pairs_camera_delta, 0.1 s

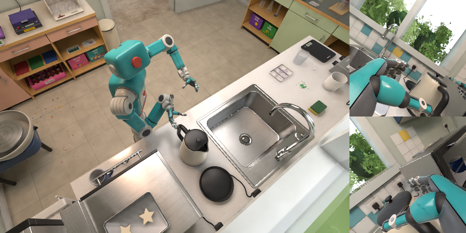R 33 20 934, 87 41 -26, -49 72 -49, 63, tips 10 -8 81, 14 70 82, 3 70 83, -8 70 80, -19 69 68. L 87 -163 1091, -29 77 -57, -95 -15 28, 63, tips 10 8 81, 14 -69 82, 3 -70 83, -8 -70 80, -18 -68 68. Camera 1065, 1 -49 -87

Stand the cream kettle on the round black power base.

R: position x=-10 y=+13 z=+51 rotation rx=-2.3 ry=-0.4 rz=-1.0 thumb thumb_x=+0 thumb_y=+0 thumb_z=+0 index index_x=+0 index_y=+0 index_z=+0 middle middle_x=+0 middle_y=+0 middle_z=+0 ring ring_x=+0 ring_y=+0 ring_z=+0 little little_x=+0 little_y=+0 little_z=+0 | L: position x=+0 y=+0 z=+0 thumb thumb_x=+0 thumb_y=+0 thumb_z=+0 index index_x=+0 index_y=+0 index_z=+0 middle middle_x=-1 middle_y=+0 middle_z=-1 ring ring_x=+0 ring_y=+0 ring_z=+0 little little_x=-1 little_y=-1 little_z=+0
